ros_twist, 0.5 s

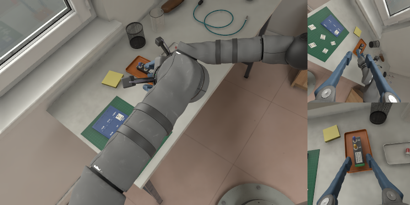R 770 130 40, 60 23 -77, 36 -93 1, 50. L 587 235 275, 70 -1 -71, 59 -55 59, 46. Camera 195 387 807, 50 -18 -85, -52 -84 -12

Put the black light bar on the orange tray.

right_twist: {linear: {x: -0.088, y: -0.043, z: 0.153}, angular: {x: 0.00, y: 0.00, z: 0.00}}
right_gripper: {position: 0.050}
left_twist: {linear: {x: 0.000, y: 0.000, z: 0.000}, angular: {x: 0.00, y: 0.00, z: 0.00}}
left_gripper: {position: 0.046}
